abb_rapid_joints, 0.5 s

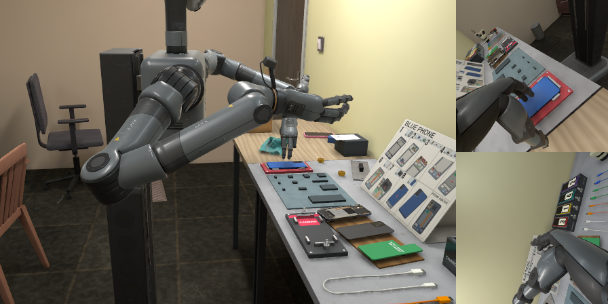R joints -36 50 43 143 -98 32 -71, 433 -252 432, 61 77 17, 76 -51 -42, 96, tips 17 -13 122, 29 106 123, 6 107 125, -18 107 121. L joints 30 89 -49 99 118 -64 -84, 456 413 65, 0 16 -99, 0 99 16, 82, tips 17 3 124, 28 -96 124, 6 -96 125, -13 -40 66. Torso joints 728. Base. Camera 160 -1278 610, 3 95 -31, 100 -3 1
T_ROB_R: MoveAbsJ [-35.9,50.0,43.3,142.9,-98.2,31.6,-71.4], vmax, fine, tool0;
T_ROB_R: g_MoveTo 96.0;
T_ROB_R: Set_thumb [16.8,-12.7,121.9];
T_ROB_R: Set_index [29.1,106.0,123.5];
T_ROB_R: Set_middle [5.6,107.0,124.6];
T_ROB_R: Set_ring [-18.0,106.8,121.1];
T_ROB_L: MoveAbsJ [30.3,88.9,-48.9,99.0,117.9,-64.1,-83.6], vmax, fine, tool0;
T_ROB_L: g_MoveTo 82.2;
T_ROB_L: Set_thumb [16.7,2.6,123.6];
T_ROB_L: Set_index [28.1,-95.9,124.3];
T_ROB_L: Set_middle [5.6,-96.4,124.6];
T_ROB_L: Set_ring [-13.1,-39.8,66.3];
Set_torso [727.7];
Set_base [0.0,0.0,0.0];

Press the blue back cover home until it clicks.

T_ROB_R: MoveAbsJ [-35.8,50.1,43.2,142.8,-98.3,31.6,-71.3], vmax, fine, tool0;
T_ROB_L: MoveAbsJ [29.5,85.4,-50.0,96.1,115.7,-62.9,-84.8], vmax, fine, tool0;
T_ROB_L: g_MoveTo 82.0;
T_ROB_L: Set_thumb [17.0,2.1,123.6];
T_ROB_L: Set_index [28.1,-96.4,124.3];
T_ROB_L: Set_middle [5.6,-96.9,124.6];
T_ROB_L: Set_ring [-13.2,-39.8,66.4];
